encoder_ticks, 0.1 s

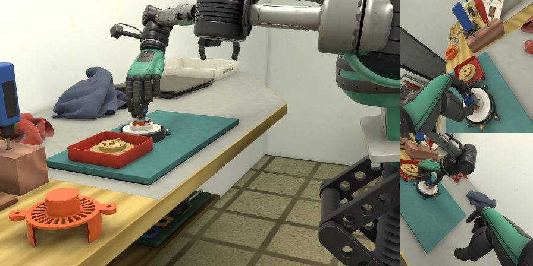R joints 104 80 -78 135 -104 76 -131, 429 -217 179, 0 1 -100, 99 16 0, 44, tips 15 6 125, 15 87 125, 7 43 74, -10 40 66, -22 39 60. L joints 102 -4 -99 53 78 -115 142, 561 21 83, -1 0 -100, -1 -100 0, 21, tips 15 -28 125, 24 -64 126, 7 -65 125, -10 -40 66, -21 -39 59. Torso joints 229. Base. Camera 170 1009 339, 24 -93 -28, -97 -24 -2
3229,2954,1163,3587,869,2915,553,44,15,6,125,15,87,125,7,43,74,-10,40,66,-22,39,60,3214,2005,916,2653,2933,738,3663,21,15,-28,125,24,-64,126,7,-65,125,-10,-40,66,-21,-39,59,229,0,0,2048

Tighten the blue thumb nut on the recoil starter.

3229,2954,1163,3587,869,2915,553,44,15,6,125,15,88,125,7,43,73,-10,40,66,-21,39,60,3215,2007,916,2658,2931,740,3657,6,16,-30,124,24,-60,125,7,-64,125,-10,-41,66,-21,-39,59,229,0,0,2048
